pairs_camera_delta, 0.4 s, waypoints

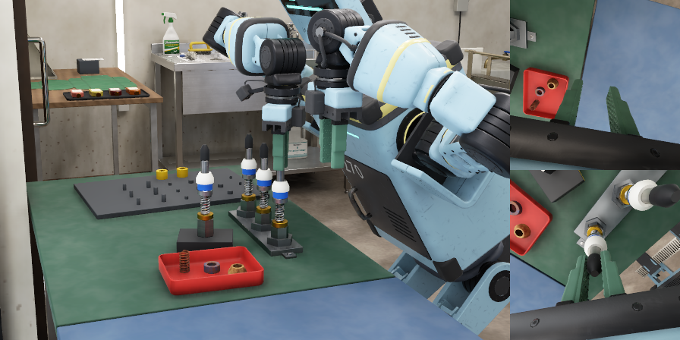R 50 -14 1439, -1 97 26, 29 -24 93, 17. L 128 -20 1215, -1 97 25, 34 24 -91, 32. Base. Camera 531, 1 -97 -25

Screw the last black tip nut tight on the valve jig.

R: position x=+0 y=+0 z=+0 rotation rx=-0.5 ry=+8.5 rz=+2.0 grip=-17 | L: position x=+0 y=+0 z=+1 rotation rx=+0.4 ry=-0.6 rz=+0.0 grip=+1 | base forward=+0 left=+0 turn_left=+0.0
